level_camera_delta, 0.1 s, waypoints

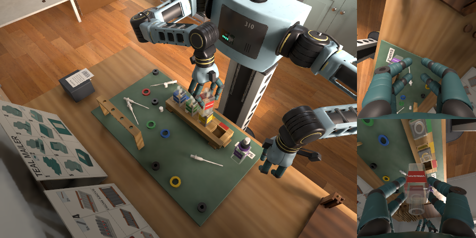R 102 608 511, 12 97 -23, 89 0 46, 40, tips 19 -28 130, 19 28 131, -19 28 131, -19 -28 131. L 278 634 267, 0 100 0, -35 0 -94, 16, tips 19 17 131, 19 -16 131, -19 -16 131, -19 17 131. Base. Camera 1659, 0 83 56, 100 -1 0

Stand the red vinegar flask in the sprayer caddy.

R546519487499480500486t500514497i500478494m500478494r500522494 L500500500500500500500t500500499i500500500m500500500r500500500 B500500500
